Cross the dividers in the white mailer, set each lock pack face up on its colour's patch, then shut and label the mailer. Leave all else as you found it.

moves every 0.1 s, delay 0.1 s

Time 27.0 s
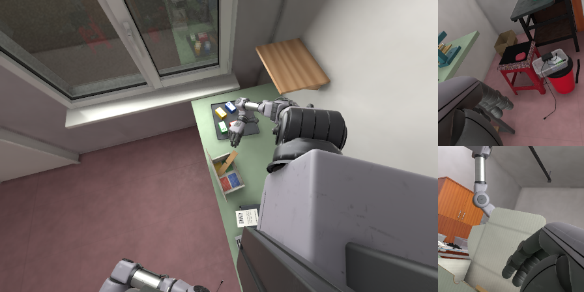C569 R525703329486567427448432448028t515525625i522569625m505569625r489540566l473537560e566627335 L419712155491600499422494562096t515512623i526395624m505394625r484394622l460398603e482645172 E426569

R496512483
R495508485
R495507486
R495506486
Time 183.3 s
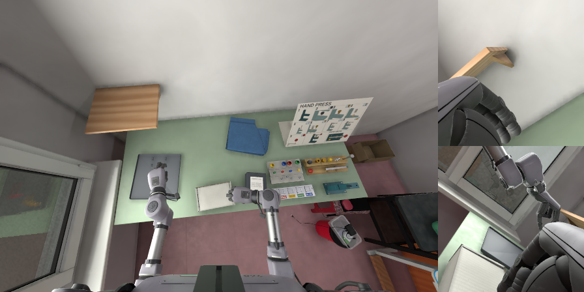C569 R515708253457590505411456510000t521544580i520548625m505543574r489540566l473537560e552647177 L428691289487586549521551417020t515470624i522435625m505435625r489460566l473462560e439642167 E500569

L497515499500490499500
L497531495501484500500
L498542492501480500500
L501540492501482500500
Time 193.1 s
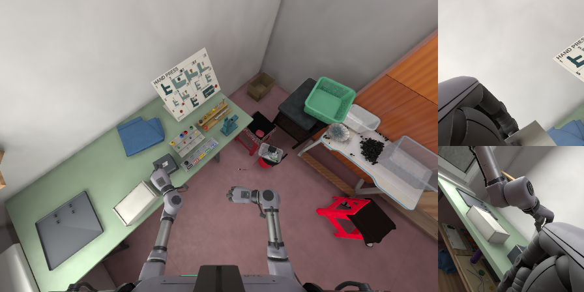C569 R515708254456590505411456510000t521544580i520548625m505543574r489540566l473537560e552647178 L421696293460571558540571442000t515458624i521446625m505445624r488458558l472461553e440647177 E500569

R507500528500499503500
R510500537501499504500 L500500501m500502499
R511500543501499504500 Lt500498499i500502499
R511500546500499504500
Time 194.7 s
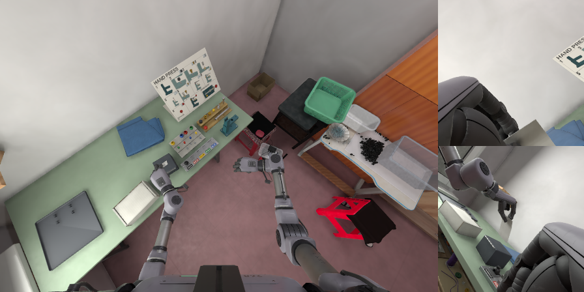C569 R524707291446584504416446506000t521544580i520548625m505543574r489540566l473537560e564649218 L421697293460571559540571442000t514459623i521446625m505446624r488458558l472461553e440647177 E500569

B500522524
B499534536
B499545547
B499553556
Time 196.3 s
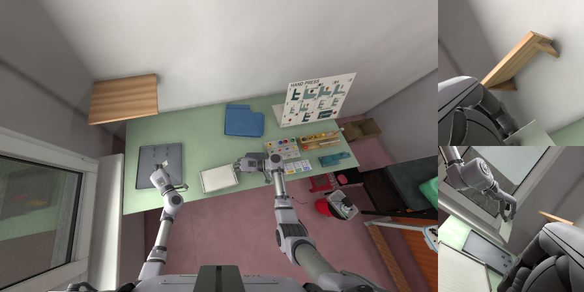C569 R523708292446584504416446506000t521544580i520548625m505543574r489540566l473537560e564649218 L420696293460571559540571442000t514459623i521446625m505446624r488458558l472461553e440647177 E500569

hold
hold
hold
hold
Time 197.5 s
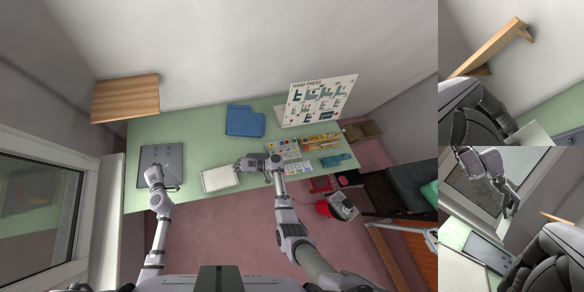C569 R524708291446584504416446506000t521544580i520548625m505543574r489540566l473537560e564649218 L421694292482589542536545418000t514459623i521446625m505446624r488458558l472461553e442645173 E500569

L516497507494516498500
L519499508496516500500
L522500508498518500500
L525501509499519500500
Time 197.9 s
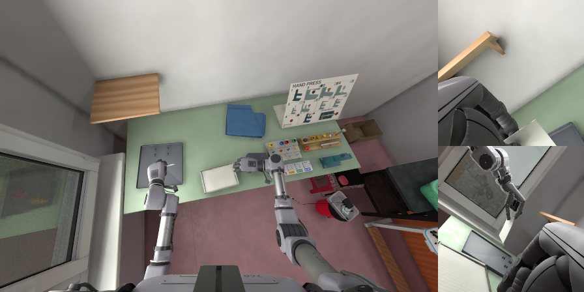C569 R524708291446584504416446506000t521544580i520548625m505543574r489540566l473537560e564649218 L428693294492592539519540410000t514459623i521446625m505446624r488458558l472461553e447646175 E500569

L527501509500519500500
L530502509502520500500
L533503508503522500500
L534504507503522500500
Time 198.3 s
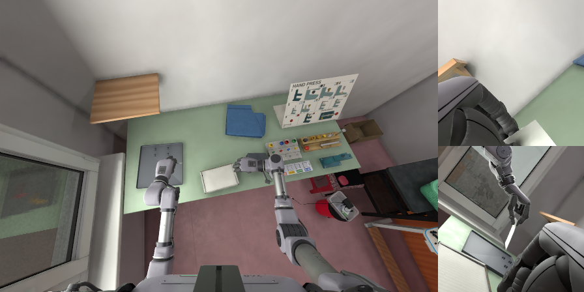C569 R524707291446584504416446506000t521544580i520548625m505543574r489540566l473537560e564649218 L440693298503591541493541409000t514459623i521446625m505446624r488458558l472461553e450647178 E500569

L537504506504523499500
L539505503505524497500
L541506500506525497500
L542506496506526496500
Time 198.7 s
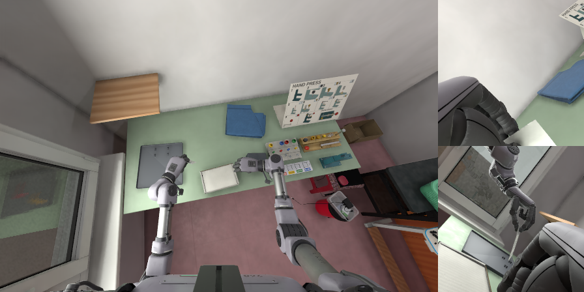C569 R524708291446584504416446506000t521544580i520548625m505543574r489540566l473537560e564649218 L459695300521587544461549422000t514459623i521446625m505446624r488458558l472461553e447648183 E500569

L544506493506527495500
L543507488506528494500
L542507484506528493500t501497500i500501500
L539506480506528492500
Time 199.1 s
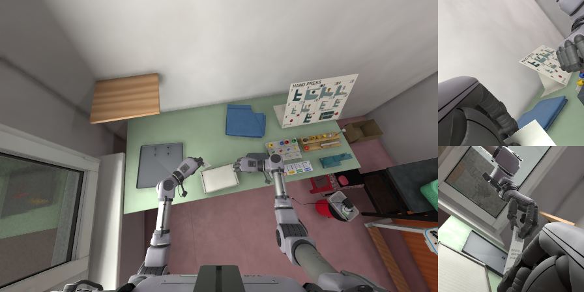C569 R524707291446584504416446506000t521544580i520548625m505543574r489540566l473537560e564649218 L476697297541582541441558443000t514459623i521446625m505446624r488458558l472461553e445649187 E500569

L536506477505528492500
L528505477503525493500t500497499i500503499
L521505479502522494500
L514505482501517495500m500502499
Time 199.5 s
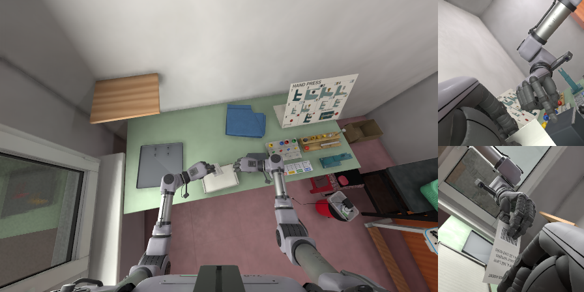C569 R524707291446584504416446506000t521544580i520548625m505543574r489540566l473537560e564649218 L491698287562574527432568472000t515458624i521445625m505446624r488458558l472461553e444651194 E500569

L509504487500512496500
L504503492499507498500
hold
hold
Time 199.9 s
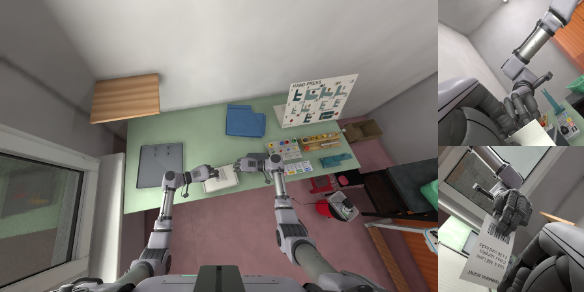C569 R524707291446584504416446506000t521544580i520548625m505543574r489540566l473537560e564649218 L495699283569570519432571482000t515459624i521446625m505446624r488458558l472461553e444651199 E500569

hold
hold
hold
R495505498 L500510500
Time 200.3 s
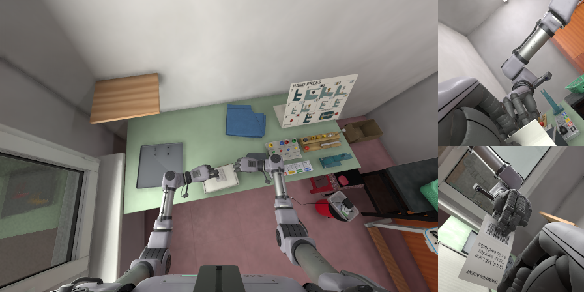C569 R524707291446584504416446506000t521544580i520548625m505543574r489540566l473537560e564649218 L495699283569570518432571482000t515459624i521446625m505446624r488458558l472461553e444651199 E500569

R489511497 L500520500
R486513496500501500500 L499523500
R486513496 L498522499
R487514495 L497520499500500499500
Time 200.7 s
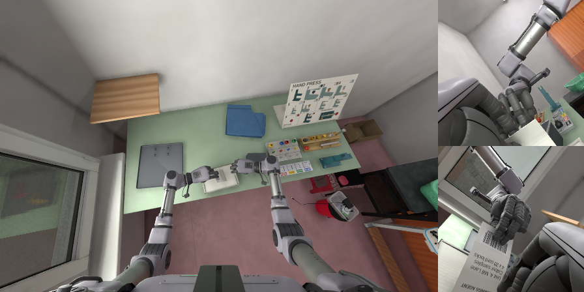C569 R519712290446584504416446507000t521544580i520548625m505543574r489540566l473537560e561650218 L495707283569570518432571482000t515459624i521446625m505446624r488458558l472461553e444651202 E500569

R487513496 L496518499501500498500
R488513497500501500500 L495516499501500498500
R490513497 L495516499501500497500
R492513497 L496516498501500496500
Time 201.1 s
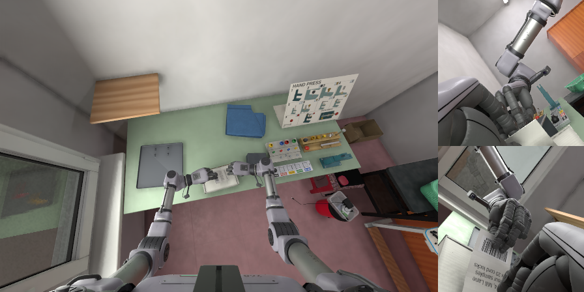C569 R514718289446584505416446508000t521544580i520548625m505543574r489540566l473537560e557650219 L493714282571568519434573483000t515459624i521446625m505446624r488458558l472461553e442651208 E500569

R494512498 L495515499501500496500
R495513498 L496516499501500495500
R495512499 L496514499501500495500
R496510500 L497507500
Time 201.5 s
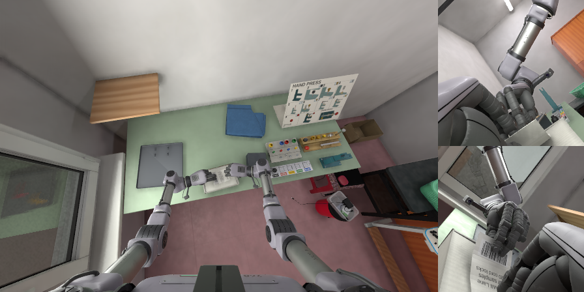C569 R511724288446584505416446508000t521544580i520548625m505543574r489540566l473537560e555649222 L491721282576562520440579484000t515459624i521446625m505446624r488458558l472461553e439649220 E500569

R499509499
R500509499 L500501499
R501507500
R500506500
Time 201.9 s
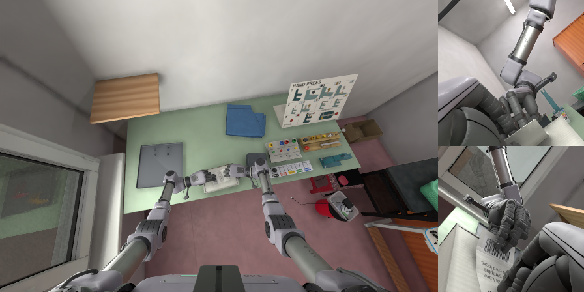C569 R511726288446584505417445508000t521544580i521549625m505543574r489540566l473537560e555648225 L491722281576562520441579484000t514459624i521446625m505446623r488458558l472461553e438649222 E500569

Ri500498499
Ri500497499
hold
Ri500498499 Li500502499m500501500
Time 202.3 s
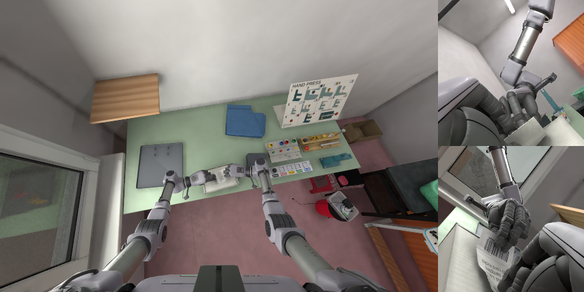C569 R511727288445584505417445508000t521544580i521550626m505543574r489540566l473537560e555648226 L491722282576562520440579484000t514459624i521446625m505446623r488458558l472461553e438649222 E500569

Ri500495498 Lt500499500i500501500
Lt500501500i500499500m500499500
Ri499491497
Ri499490497 Lt500501500i500499500m500498500
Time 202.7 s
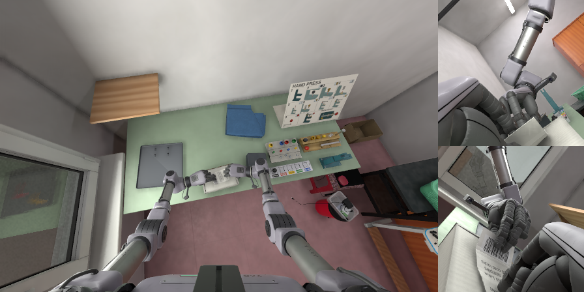C569 R511726288445584505417445508000t521544580i521550625m505543574r489540566l473537560e555648226 L491722282576562520440579484000t514459624i521445625m505446624r488458558l472461553e438649222 E500569

Ri499492497 Lt500502500i500498500
Lt500504500i500497500m500497500
Lt500508500i500495500m500495500r500501502l500501502
Lt501509500m500495501r500501505l500501504
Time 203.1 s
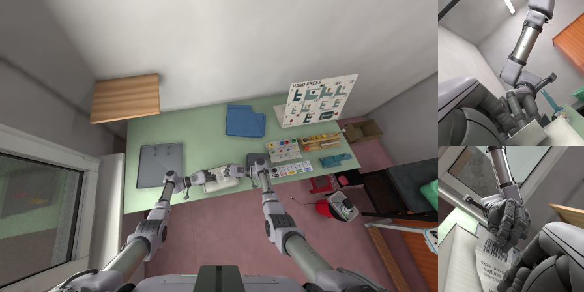C569 R511726288445584505417445508000t521544580i521549625m505543574r489540566l473537560e555648226 L491722281576562520440579484006t514463624i521442625m505442624r488459559l473461553e439649222 E500569

Lt501508500r500501505l500501505
Ri499492497 Lr500501505l500501504
Lt500503500i500499500m500499501
Lt500501500r500500502l500500502
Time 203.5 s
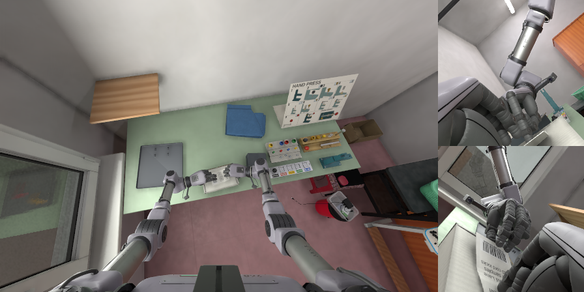C569 R511726288445584505417445508000t521544580i521549625m505543574r489540566l473537560e555648226 L491722282576562520440579484016t515471624i522439625m505439625r489460564l473462558e439649222 E500569

Ri499491497 Lr500500501l500500501
Lt500499500
Lt500499501
Ri499491496 Lt500498501
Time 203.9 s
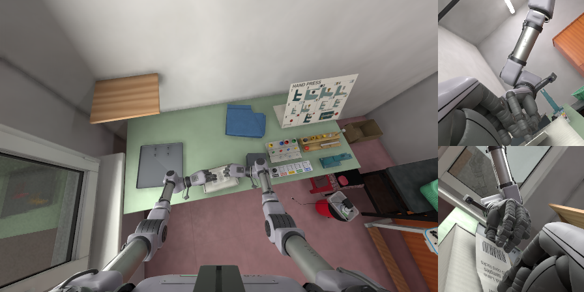C569 R510726288445584505417445508000t521544580i521548625m505543574r489540566l473537560e555648226 L491722282576562520440579484017t515471624i522438625m505438625r489460566l473462559e439649222 E500569

L497500499
Ri499491496 L493499498500500501500t499498500
Ri499490496 L489499497t499498500
Ri499491496 L485499496499500502500
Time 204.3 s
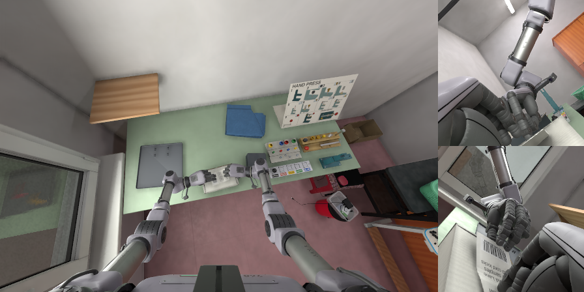C569 R511726288445584505417445508000t521544580i521550625m505543574r489540566l473537560e554648226 L490722281576562520440579484014t515468625i522438625m505438625r489460566l473462559e438649221 E500569

Ri499489496 L483498495499500503500
Ri499491496 L488497495499500504500
L492495497499500506500
Ri499491496 L493492498498500508500
